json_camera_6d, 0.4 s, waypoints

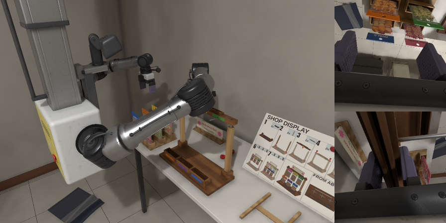R 156 -27 1140, 4 90 44, -81 29 -52, 29. L -119 -136 1428, 4 90 44, 59 33 -73, 94. Camera 801, -4 -90 -44
{"right": {"position": [0.156, -0.027, 1.140], "rotation": [0.591, 0.329, -0.737, -0.806, 0.290, -0.517], "gripper": 0.029}, "left": {"position": [-0.119, -0.136, 1.428], "rotation": [0.804, -0.290, 0.519, 0.593, 0.329, -0.735], "gripper": 0.094}}

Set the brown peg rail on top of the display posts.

{"right": {"position": [0.157, -0.018, 1.145], "rotation": [0.591, 0.327, -0.737, -0.805, 0.289, -0.517], "gripper": 0.017}, "left": {"position": [-0.119, -0.137, 1.428], "rotation": [0.804, -0.290, 0.519, 0.593, 0.329, -0.735], "gripper": 0.094}}
